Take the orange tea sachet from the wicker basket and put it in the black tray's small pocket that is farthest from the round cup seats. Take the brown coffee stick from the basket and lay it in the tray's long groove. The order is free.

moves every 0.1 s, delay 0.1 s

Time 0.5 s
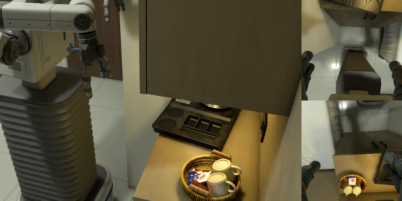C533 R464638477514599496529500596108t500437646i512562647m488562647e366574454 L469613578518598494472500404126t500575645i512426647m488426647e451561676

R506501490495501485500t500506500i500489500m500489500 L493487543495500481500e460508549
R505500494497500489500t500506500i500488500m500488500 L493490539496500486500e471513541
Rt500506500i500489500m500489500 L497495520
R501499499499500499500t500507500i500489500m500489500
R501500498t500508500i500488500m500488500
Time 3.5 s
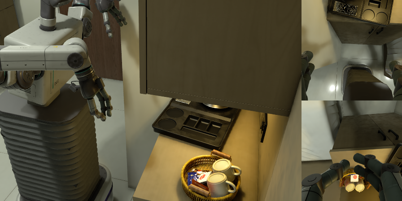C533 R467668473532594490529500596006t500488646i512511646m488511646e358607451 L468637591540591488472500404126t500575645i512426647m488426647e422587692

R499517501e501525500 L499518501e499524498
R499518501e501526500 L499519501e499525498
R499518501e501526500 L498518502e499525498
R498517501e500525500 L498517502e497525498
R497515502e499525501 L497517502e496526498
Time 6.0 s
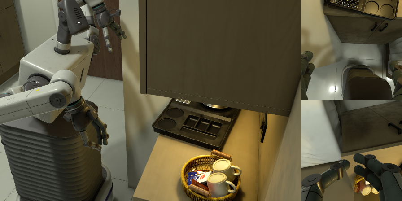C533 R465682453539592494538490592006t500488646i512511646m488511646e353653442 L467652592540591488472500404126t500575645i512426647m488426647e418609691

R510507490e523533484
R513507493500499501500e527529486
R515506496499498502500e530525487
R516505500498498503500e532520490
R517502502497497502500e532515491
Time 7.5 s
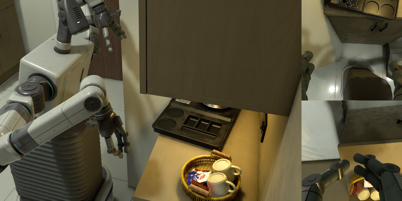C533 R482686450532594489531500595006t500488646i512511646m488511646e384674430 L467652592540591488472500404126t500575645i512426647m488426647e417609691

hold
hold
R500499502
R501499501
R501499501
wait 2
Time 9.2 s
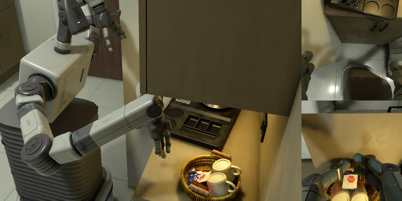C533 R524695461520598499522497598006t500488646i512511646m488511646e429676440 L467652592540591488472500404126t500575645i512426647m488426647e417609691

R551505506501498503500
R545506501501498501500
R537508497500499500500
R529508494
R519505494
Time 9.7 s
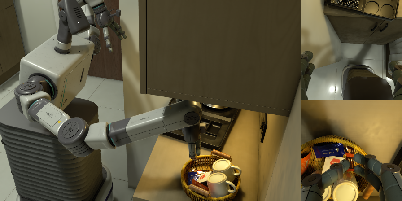C533 R547700461515599501520496598006t500488646i512511646m488511646e449672455 L467652592540591488472500404126t500575645i512426647m488426647e417609691

R511503496
hold
hold
R499498500
hold
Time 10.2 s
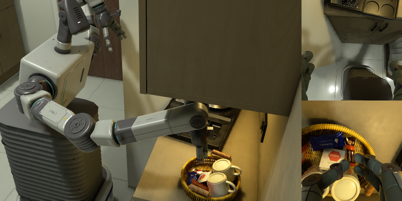C533 R551701459516599501520496598006t500488646i512511646m488511646e451672458 L467652592540591488472500404126t500575645i512426647m488426647e417609691

hold
R503504501
R507510501
R509514501
R509516500
R507515499
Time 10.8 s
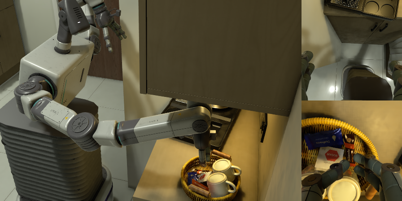C533 R554706459516599501520496598006t500488646i512511646m488511646e454673461 L467652592540591488472500404126t500575645i512426647m488426647e417609691

R504512500
R501509499
R499508499
R499506499
R499504500
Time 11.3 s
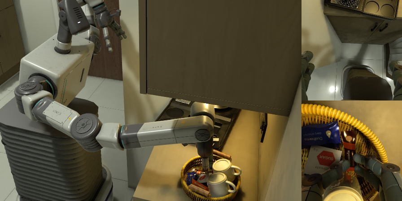C533 R556713459516599501520496598006t500488646i512511646m488511646e454675461 L467652592540591488472500404126t500575645i512426647m488426647e417609691

hold
R498500501
Ri500501501
hold
hold
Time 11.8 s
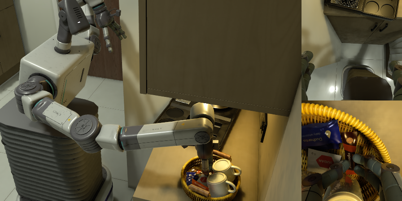C533 R556714458516599501520496598005t500488646i512509646m488511646e454676461 L467652592540591488472500404126t500575645i512426647m488426647e417609691

R499499501500501500500t500504500i500499501m500497500
R499499501500503500500t500505500i500497501m500496500
R499499501501505500500t500505500i500497501m500495500
R499499501501506500500t500505500i500496500m500495500
R498500501501507500500t500506500i500495500m500495500
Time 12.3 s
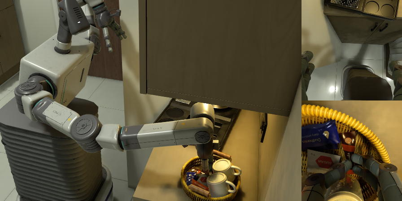C533 R556714459516599501524495597000t500492646i512507646m488508647e454676461 L467652592540591488472500404126t500575645i512426647m488426647e417609691

R498500501501508500500t500506500i500495500m500495500
R499500501502510500500i500496500m500495500
R499500501502511500500t500505498i500498499m500497499 L499499500
R499500502502511500500t500508496i500495498m500494497
R499500502502512500500t500509496m500493497
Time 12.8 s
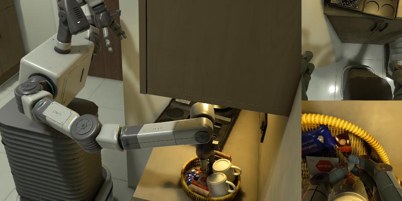C533 R556714459516599501541492591000t500497647i512503646m488503647e454676461 L467652592540591488472500404126t500575645i512426647m488426647e417609691

R499499503502513500500t500509496
R499499503502513500500i500495498
R499497502501508500500
R498494502500503500500
R498489503
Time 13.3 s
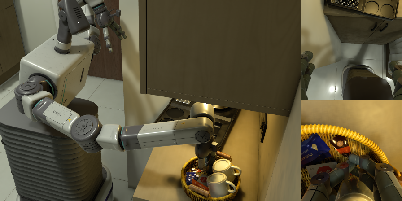C533 R557714460516599501557490581000t500498646i512503647m488502647e455676462 L467652592540591488472500404126t500575645i512426647m488426647e417609691

R497485502500499500500
R494480503499495500500
R491476504499493500500
R490470508499493500500
R491470513499493500500
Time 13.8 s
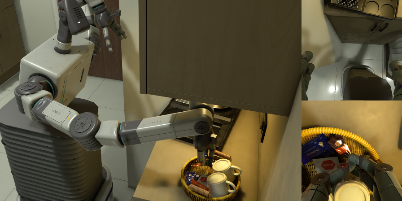C533 R555706461516599501553491584000t500499646i512502646m488502647e454673461 L467652592540591488472500404126t500575645i512426647m488426647e417609691

R493473514499494500500
R494480511499496500500
R496488507
R498496502500499500500
R499499501
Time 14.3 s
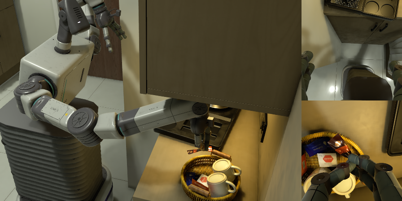C533 R552694466516599500545492589000t500499646i512502646m488502647e453668461 L467652592540591488472500404126t500575645i512426647m488426647e417609691

hold
hold
hold
R500498506500502500500
R501498513500504499500
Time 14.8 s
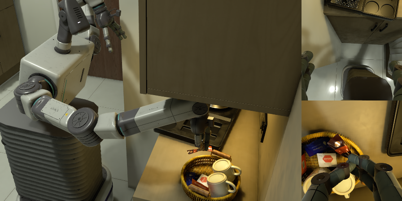C533 R552694466516599501545492589000t500499646i512502646m488502647e454668461 L467652592540591488472500404126t500575645i512426647m488426647e417609691

R503499524499506499500
R503501532499509499500
R502502538500511498500
R501504539500511498500
R499506537499511499500
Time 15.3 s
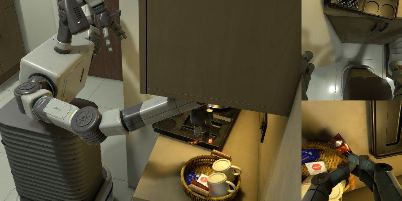C533 R554695480518598498556492582000t500499646i512502646m488502647e456669464 L467652592540591488472500404126t500575645i512426647m488426647e417609691

R498508537499511499500
R498508537500510498500
R498507536500510498500
R498507534500510498500
R498506530500509499500
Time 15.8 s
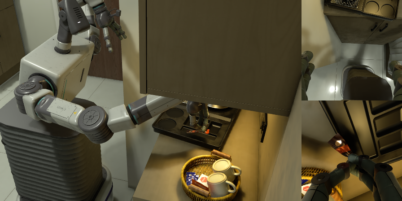C533 R554700500520598493571491569000t500499646i512502646m488502647e460672469 L467652592540591488472500404126t500575645i512426647m488426647e417609691

R498504523500506499500
R498502514500504499500
R499500505500502500500
R499499501
hold
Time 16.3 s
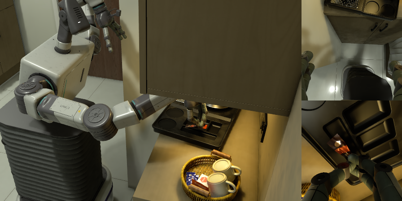C533 R554702510520597490578490561000t500499646i512502646m488502647e463673474 L467652592540591488472500404126t500575645i512426647m488426647e417609691

hold
hold
hold
R498498499
hold
R499499499
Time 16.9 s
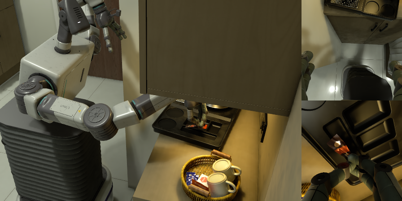C533 R554702510520597490578490562000t500499646i512502646m488502647e463673473 L467652592540591488472500404126t500575645i512426647m488426647e417609691

hold
hold
hold
hold
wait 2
R499501499500503499500
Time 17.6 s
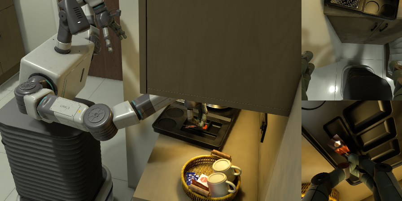C533 R554702510520597490578490562000t500499646i512502646m488502647e463673473 L467652592540591488472500404126t500575645i512426647m488426647e417609691

R500505499501506499500
R502509498502508499500
R503511497503510499500
R502512498502510499500
R501511498501507499500
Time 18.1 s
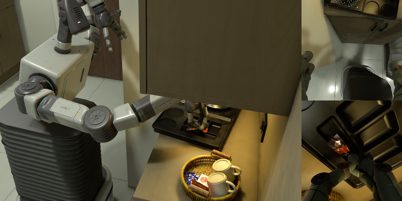C533 R555706509520597490585487552000t500499646i512502646m488502647e462675473 L467652592540591488472500404126t500575645i512426647m488426647e417609691

R501507499501504499500
R500503499
R499501500500499500500t500502498i500500499m500499498
Rt500493499i500507500m500506499
R499498500499498500500t500487500i500512501m500511500
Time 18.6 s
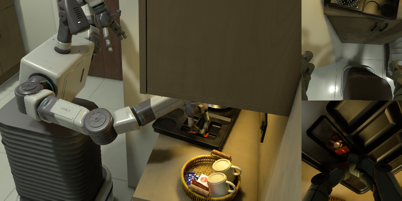C533 R556711508521597490588486546000t500498645i512502646m488503647e462677473 L467652592540591488472500404126t500575645i512426647m488426647e417609691

R499498500499497500500t500487501i500512501
R499498500499497500500i500507501
R499498500500497500500i500503500m500503500
R498497499500498501500t500497500
R498497499t500497500
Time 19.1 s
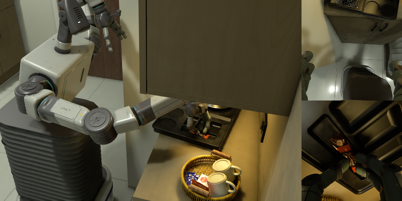C533 R556710509521597490585487550010t500487645i512514647m488513647e462677473 L467652592540591488472500404126t500575645i512426647m488426647e417609691

R499497500500499500500
Rt500499500
hold
Rt500501500
R498498500m500501500
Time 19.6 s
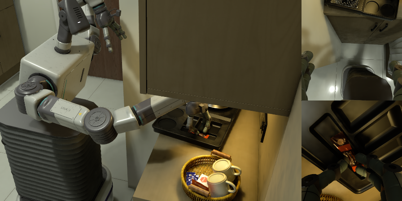C533 R556710508520597490585487551012t500484645i512514647m488514647e462677473 L467652592540591488472500404126t500575645i512426647m488426647e417609691

R498496500
R498493500
R497488498t500499500
R495484493499499500500
R493483482498497500500
R492483471497496500500
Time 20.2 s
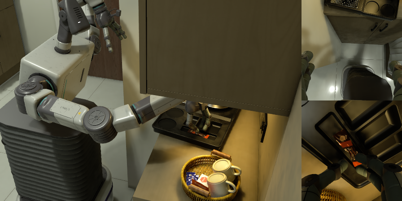C533 R555706507520597490585488552013t500484645i512514647m488515647e462675472 L467652592540591488472500404126t500575645i512426647m488426647e417609691

R491484460496494499500
R491485453496493499500
R490487451496493500500
R490487452496493500500
R490487452495492500500
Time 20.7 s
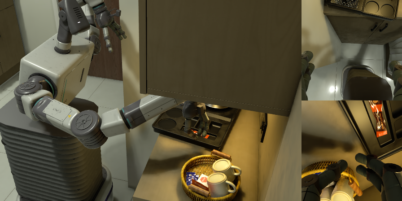C533 R550697482523596485577491563013t500484645i512514647m488515647e452671459 L467652592540591488472500404126t500575645i512426647m488426647e417609691

R489488451495492500500
R489491452495493500500
R489493453496494499500
R489494455496494499500
R489494456496494500500
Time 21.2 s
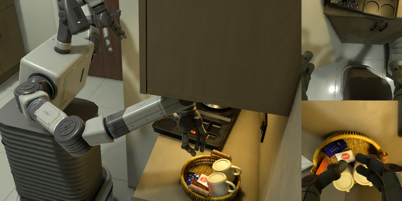C533 R545693458525595481569496573013t500484645i512514647m488515647e443670451 L467652592540591488472500404126t500575645i512426647m488426647e417609691

R493495460497495500500
R498496465498497500500
R501497470
R503498477
R502498485
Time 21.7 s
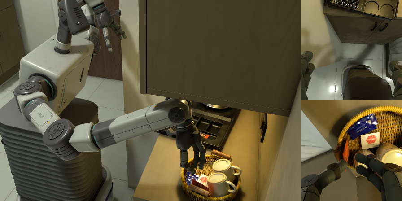C533 R542692436527594479563500578013t500484645i512514647m488515647e438669447 L467652592540591488472500404126t500575645i512426647m488426647e417609691

R501498492
R500498497
hold
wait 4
R499498502
hold
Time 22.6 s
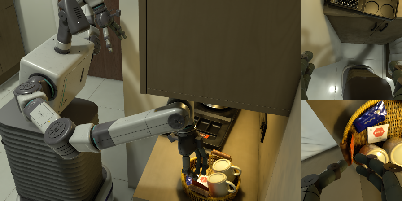C533 R543692432527594479563500578013t500484645i512514647m488515647e439669447 L467652592540591488472500404126t500575645i512426647m488426647e417609691

hold
hold
R499504500499498500500
R498510500499497500500
R498512500500498500500
R499510500
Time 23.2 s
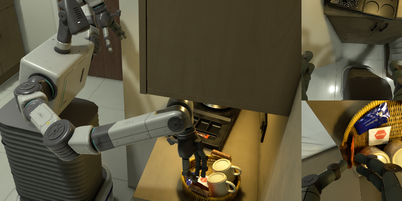C533 R543695432527594479561500579013t500484645i512514647m488515647e438670446 L467652592540591488472500404126t500575645i512426647m488426647e417609691

R499507501
R500504503
R501500505
R503499506
R504498507
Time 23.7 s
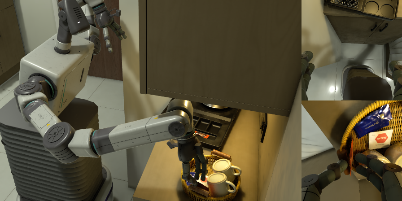C533 R543698433527594479561500579013t500484645i512514647m488515647e437672446 L467652592540591488472500404126t500575645i512426647m488426647e417609691

R505498509
R503500508
R502502505
R501505503
R500507502
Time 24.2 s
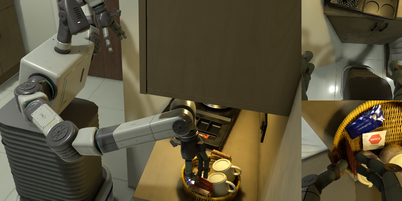C533 R546699436527594479561500579013t500484645i512514647m488515647e440672447 L467652592540591488472500404126t500575645i512426647m488426647e417609691

R499505501
hold
hold
Rt500502500i500497500m500497500
Rt500505500i500495500m500495500
Ri500495500m500495500
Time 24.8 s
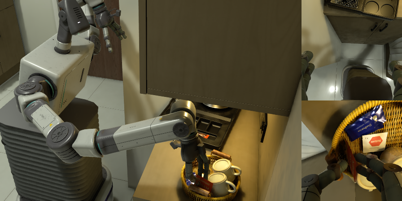C533 R546702436527594479561500579011t500485645i512513647m488513647e439673447 L467652592540591488472500404126t500575645i512426647m488426647e417609691

Rt500505500i500495500m500494500
Rt500505500i500495500m500494500
Rt500505500i500495500m500494500
Rt500505500i500494500m500494500
Rt500505500i500494500m500494500
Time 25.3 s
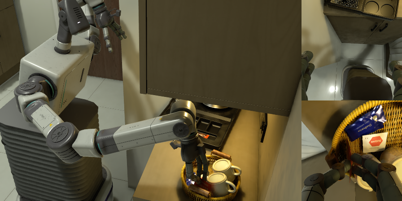C533 R546702436527594479561500579000t500492646i512506647m488506647e439673447 L467652592540591488472500404126t500575645i512426647m488426647e417609691

Rt500506500m500494499
Rt500505498i500495498m500494498
Rt500507497i500493497m500492497
Ri500493497
hold
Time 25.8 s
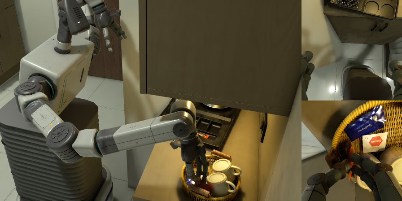C533 R546702436527594479561500579000t500491647i512504648m488505649e439673447 L467652592540591488472500404126t500575645i512426647m488426647e417609691

hold
R499496502
R499492502
R500486502
R500481503
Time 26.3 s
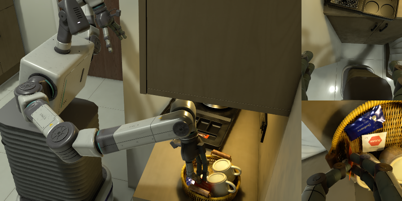C533 R546701436527594479561500579000t500492647i512505649m488506649e440673447 L467652592540591488472500404126t500575645i512426647m488426647e417609691

R499477504499499498500
R497477506498498496500
R495480508496496493500
R494483511494493491500
R494488510494494492500
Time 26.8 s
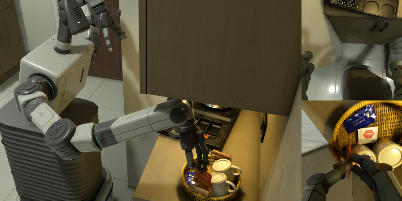C533 R545690439535591476557499582000t500492647i512505649m488506649e436670445 L467652592540591488472500404126t500575645i512426647m488426647e417609691

R495492508496496494500
R497496505498498497500
hold
hold
hold
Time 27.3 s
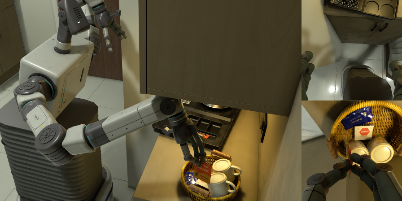C533 R544687441543586474552500585000t500492647i512506649m488506649e433671443 L467652592540591488472500404126t500575645i512426647m488426647e417609691

hold
hold
R499498506499497500500
R498498513497493500500
R498498522494489500500
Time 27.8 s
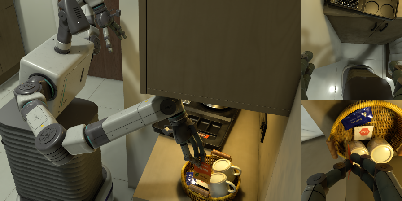C533 R544687443544586474550501587000t500492647i512506649m488506649e432671442 L467652592540591488472500404126t500575645i512426647m488426647e417609691

R498498530492485499500
R497498539490480499500
R496499544488477500500
R498499547488475500500
R500500546488475500500
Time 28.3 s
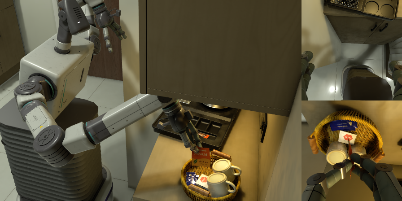C533 R544687459552582475522516596000t500492647i512506649m488506649e431672442 L467652592540591488472500404126t500575645i512426647m488426647e417609691

R503501545488475500500
R506501545488476500500
R509502543488477500500e515498510
R511503542489476499500e515498511
R513503543488475499500
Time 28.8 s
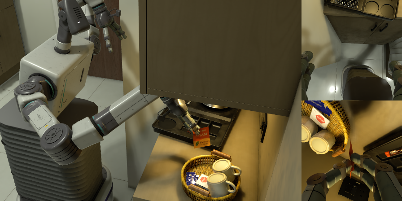C533 R548689486562577484473540588000t500492647i512506649m488505649e438672446 L467652592540591488472500404126t500575645i512426647m488426647e417609691

R513503542488476499500
R513504543488476500500
R513503542488476500500
R512504541489476499500
R511506538490478499500
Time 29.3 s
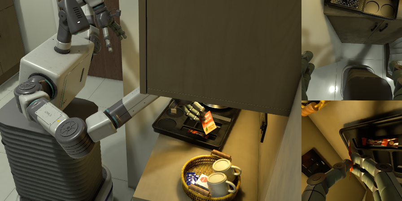C533 R555691507566575495442555560000t500492647i512506649m488505649e446672453 L467652592540591488472500404126t500575645i512426647m488426647e417609691

R508507528492484499500
R505508519494489499500
R502507510497494500500
R500506504
hold
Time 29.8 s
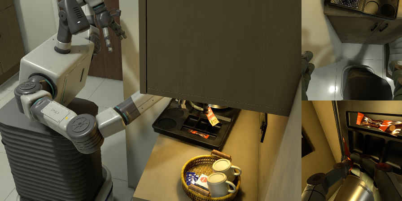C533 R560696521567575504429562534000t500492647i512505649m488505649e452674459 L467652592540591488472500404126t500575645i512426647m488426647e417609691

hold
hold
hold
hold
R499498499
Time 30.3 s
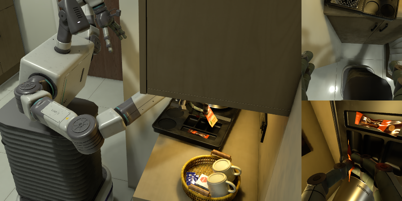C533 R560697521567574504429562534000t500494646i512506649m488506650e452674459 L467652592540591488472500404126t500575645i512426647m488426647e417609691

hold
hold
hold
hold
hold
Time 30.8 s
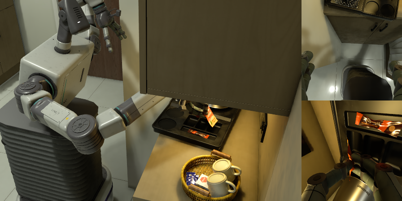C533 R560696521567574504429562534000t500494646i512507649m488507650e452674458 L467652592540591488472500404126t500575645i512426647m488426647e417609691

hold
hold
R499503501501500499500
R500507502502499499500
R501510501502499499500
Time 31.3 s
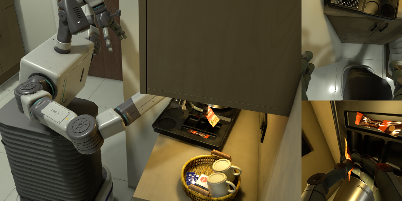C533 R560697521567574504430562535000t500494646i512507650m488506650e452675458 L467652592540591488472500404126t500575645i512426647m488426647e417609691

R501511501502499499500
R502512500
R503509498501500499500
R505506497
R507504496
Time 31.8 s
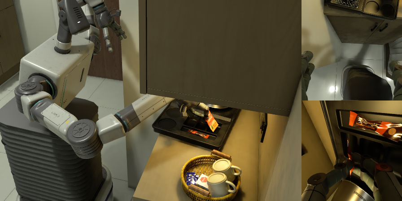C533 R562703521568573507430562536000t500495646i512507650m488507650e451679458 L467652592540591488472500404126t500575645i512426647m488426647e417609691

R507502497
R506501497
R504500498
R502500499
Re502497502
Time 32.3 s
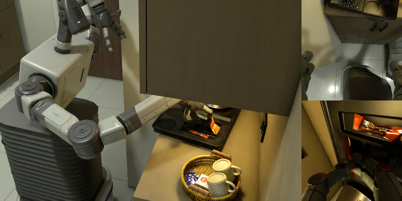C533 R566706519568573507430562536000t500496645i512508650m488508650e452680459 L467652592540591488472500404126t500575645i512426647m488426647e417609691

hold
R499498500
hold
hold
hold
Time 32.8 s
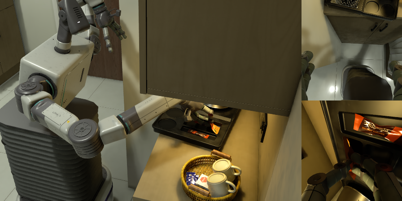C533 R566706519568573507430562536000t500494646i512506649m488506649e452679459 L467652592540591488472500404126t500575645i512426647m488426647e417609691

R500498500
R500497500t500503498i500496497m500494496
R500496500t500496499i500503498m500501497
R500496499t500491500i500509498m500508498
Rt500489500i500510498m500510498
